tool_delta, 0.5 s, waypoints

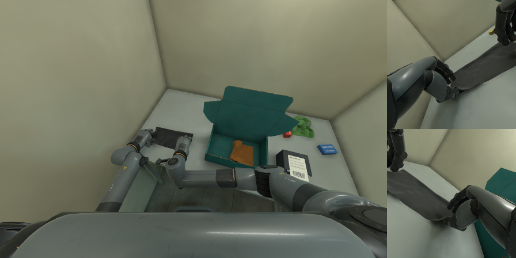R -58 653 357, 6 90 43, 19 -43 88, 22, tips 18 28 124, 25 66 124, 6 65 124, -14 65 121. L -239 649 392, 14 89 42, -21 45 -87, 21, tips 17 -28 123, 25 -66 124, 6 -66 124, -14 -64 121. Base. Head 0 54. Camera 684, 0 81 58, 100 0 0

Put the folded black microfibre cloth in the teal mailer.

R501498486506498501506t499497500i500502500m500504500r500504500 L498502487493499500507t500503501i500497501m500497500r500496500
